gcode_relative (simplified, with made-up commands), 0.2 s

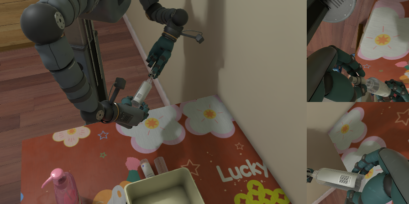R 236 -274 834, -19 88 -44, 87 -6 -50, 27, tips 16 25 124, 24 68 125, 7 66 124, -10 43 56, -22 42 51. L 261 -138 859, -17 -97 -19, 29 -23 93, 13, tips 15 -32 124, 23 -59 125, 5 -62 125, -10 -43 56, -22 -42 51. Camera 454 -851 1490, -18 66 -73, 96 27 0

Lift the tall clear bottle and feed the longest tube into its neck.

T1 G91 G1 X0.0 Y0.0 Z0.0 A0.0 B0.0 C0.0 S12.8
T2 G91 G1 X1.9 Y-1.2 Z-2.5 A0.0 B0.0 C0.0 S0.0
